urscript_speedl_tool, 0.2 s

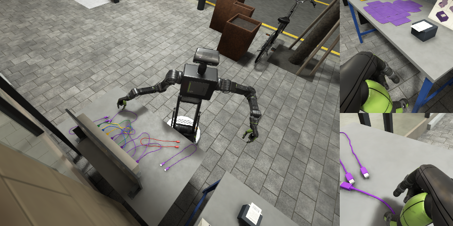R -381 1256 899, -24 79 -56, -92 0 38, 18, tips 15 24 124, 15 70 126, 7 43 74, -10 40 66, -22 40 59. L 710 1130 546, -50 80 -33, -55 0 84, 18, tips 15 -24 124, 15 -70 125, 7 -43 74, -10 -41 66, -21 -39 59. Base. Camera 1310, 6 82 57, 100 -8 0

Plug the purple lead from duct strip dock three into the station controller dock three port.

speedl(in_tool([0.041, 0.006, -0.009, 0.00, 0.00, 0.00]), a=5) # right
rq_move(208) # right
set_thumb([0.000, 0.000, 0.000]) # right
set_index([0.000, 0.000, 0.000]) # right
set_middle([0.000, 0.000, 0.000]) # right
set_ring([0.000, 0.000, 0.000]) # right
set_little([0.000, 0.000, 0.000]) # right
speedl(in_tool([0.000, 0.000, 0.000, 0.00, 0.00, 0.00]), a=5) # left
rq_move(208) # left
set_thumb([0.000, 0.000, 0.000]) # left
set_index([0.000, 0.000, 0.000]) # left
set_middle([0.000, 0.000, 0.000]) # left
set_ring([0.000, 0.000, 0.000]) # left
set_little([0.000, 0.000, 0.000]) # left
set_base([0.000, 0.000, 0.00])
